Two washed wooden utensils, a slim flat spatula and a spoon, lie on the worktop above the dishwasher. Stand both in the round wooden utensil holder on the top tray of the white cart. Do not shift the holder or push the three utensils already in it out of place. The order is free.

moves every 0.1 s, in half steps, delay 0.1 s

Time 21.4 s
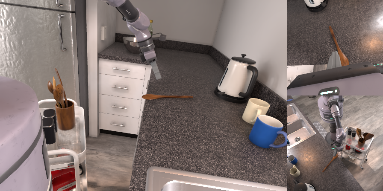C527 R526578455544589507504506400000e461489384

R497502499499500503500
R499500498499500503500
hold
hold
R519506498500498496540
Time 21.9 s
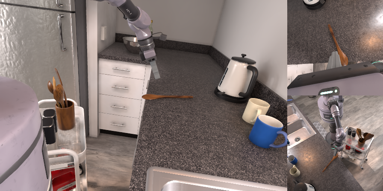C527 R526578455542590507504506400000e462490384

R537510495500496489540
R548518495498492479540
R550524496498488470540
R544528496499486466500
R536532498499486468500
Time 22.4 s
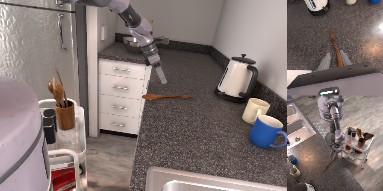C527 R536582454557582509511503401046e463494384

R524542501501488476500
R516552502500492485500
R509552501499496492500
R504548498500498496495
R500538500
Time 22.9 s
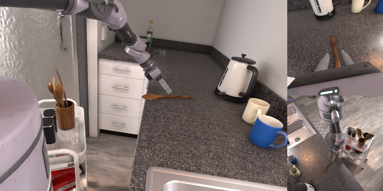C527 R542594454568572513519500402046e463505385

R500528500
R501520502
R500514500
R498506501
hold
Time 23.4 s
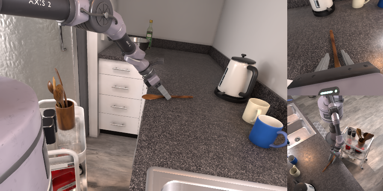C527 R542601454568572514519500402046e463510385

R500502500
R500502500500500500495
hold
R500502500500500500495
hold
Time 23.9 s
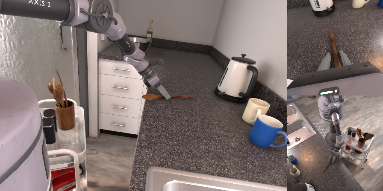C527 R541601454568572514519500402031e463510385

R500502500500500500495
hold
R500502500501500502495
hold
R501502502500500500495
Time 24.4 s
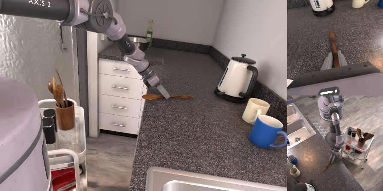C527 R541601454568572514520500402021e463509385

hold
R501502502500500500495
hold
R500502500500500500495
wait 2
R500486500
